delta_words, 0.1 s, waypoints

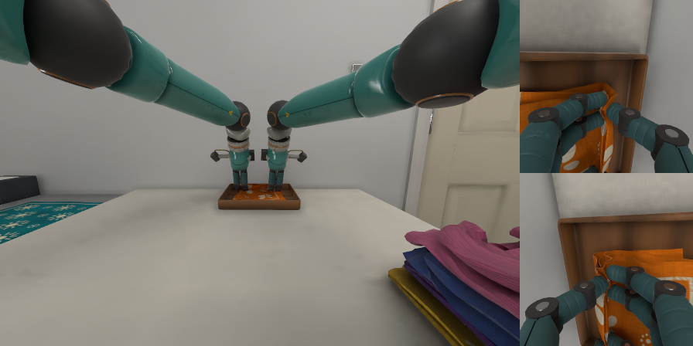R 45 144 590, -4 87 50, -1 50 -87, 0, tips 0 -6 143, 12 8 145, -12 7 145. L -56 144 597, 2 86 51, 1 -51 86, 0, tips 0 8 143, 12 -7 145, -12 -8 145. Base. Head 0 10. Camera 983, 0 17 98, 100 0 0

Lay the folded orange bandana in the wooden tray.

R right 2 down 2 near 14 tipnear 3t500510495i500491496m500491496 L left 4 near 14 tipnear 2 ccw 1t500491495i500509497m500509497 B500500500 E500501
